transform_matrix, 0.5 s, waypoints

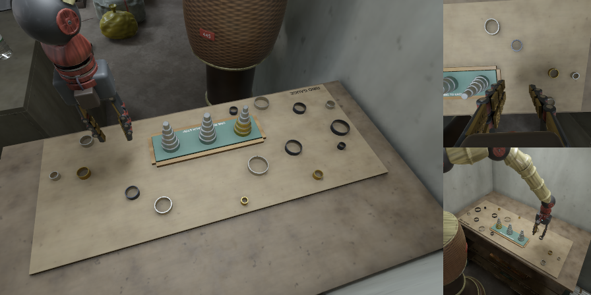R 694 50 157, -1 1 -100, 73 -68 -1, 49. Camera 887 446 635, -50 -27 -83, -51 86 3
matrix: 0.680 0.733 -0.008 0.694 0.733 -0.680 0.008 0.050 0.001 -0.011 -1.000 0.157; gripper: 0.049

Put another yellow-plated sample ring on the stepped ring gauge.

matrix: 0.676 0.737 0.002 0.777 0.737 -0.676 -0.002 -0.020 0.000 0.003 -1.000 0.097
